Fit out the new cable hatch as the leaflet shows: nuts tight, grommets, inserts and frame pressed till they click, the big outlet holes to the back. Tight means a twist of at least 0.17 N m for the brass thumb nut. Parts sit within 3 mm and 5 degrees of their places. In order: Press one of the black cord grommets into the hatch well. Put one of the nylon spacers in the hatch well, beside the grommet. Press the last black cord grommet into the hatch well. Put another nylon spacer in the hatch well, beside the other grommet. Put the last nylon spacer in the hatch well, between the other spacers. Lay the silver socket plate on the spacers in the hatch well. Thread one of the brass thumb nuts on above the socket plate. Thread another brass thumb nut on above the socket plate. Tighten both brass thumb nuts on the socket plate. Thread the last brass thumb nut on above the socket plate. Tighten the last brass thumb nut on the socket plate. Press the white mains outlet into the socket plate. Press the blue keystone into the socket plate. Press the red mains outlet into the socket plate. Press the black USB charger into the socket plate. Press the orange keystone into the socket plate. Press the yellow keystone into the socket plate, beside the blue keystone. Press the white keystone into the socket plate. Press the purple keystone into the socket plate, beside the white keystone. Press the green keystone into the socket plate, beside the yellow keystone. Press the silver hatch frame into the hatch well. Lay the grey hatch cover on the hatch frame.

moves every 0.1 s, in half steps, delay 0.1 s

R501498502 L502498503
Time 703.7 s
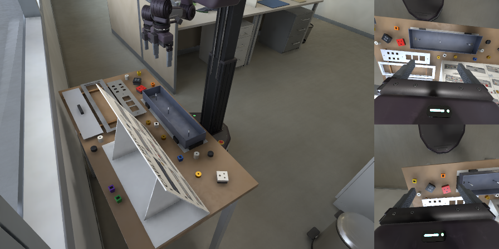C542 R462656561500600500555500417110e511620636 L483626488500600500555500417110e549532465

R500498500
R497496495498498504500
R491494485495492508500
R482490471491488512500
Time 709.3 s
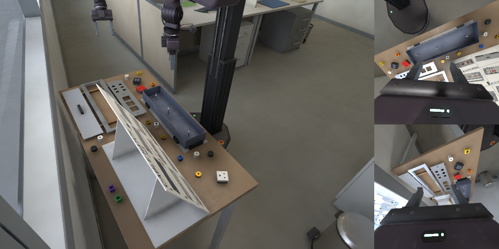C542 R399646585513588455596499526069e438554666 L497632487500600500498500400070e561534463

R571570576522500505500 L560526494500572500500
R571570576522500505500 L560526494500572500500
R572570573520502506500 L561526496500572500500
R571570576520502506500 L558524495498570501500e555526502
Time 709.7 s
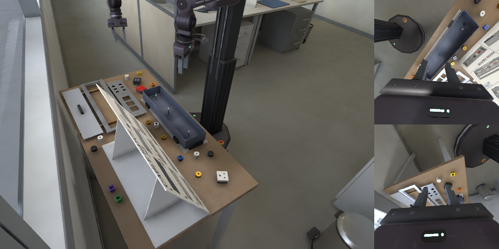C542 R412660599509594468597499526044e443554672 L508637486500600500452500412044e570536462

R571568576522502505500 L554520496498560501500
R567564572519502505500e508504509 L543516498500548500500
R557554559516502504500e505504504 L528510497500534500500e526516505
R542542547514502503500 L517506497500520500500e518516503
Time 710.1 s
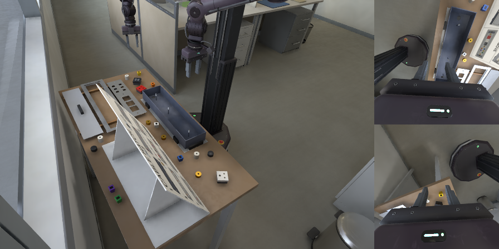C542 R427675615505598482597499524044e447556678 L519641485500600500420500440044e581540463

R530530534509500504500
R520516521505500501500 L503500501500502500500
R511506510503500501500
hold
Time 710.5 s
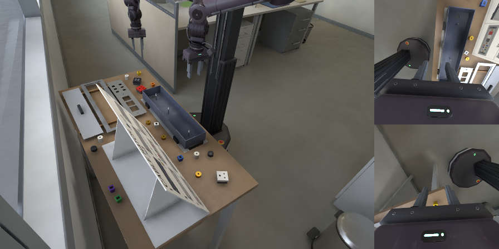C542 R432681621503599489597499523044e448557679 L520642485500600500417500445044e584542464

hold
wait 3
R500500500 L503498501
hold
L503498501
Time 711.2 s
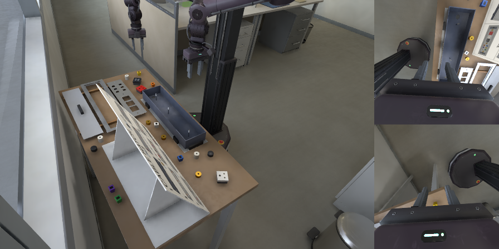C542 R432681621503599489597500523044e448557679 L520642485500600500417500444044e584542464

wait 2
B502501501
B506505504
B513510507
B520515511
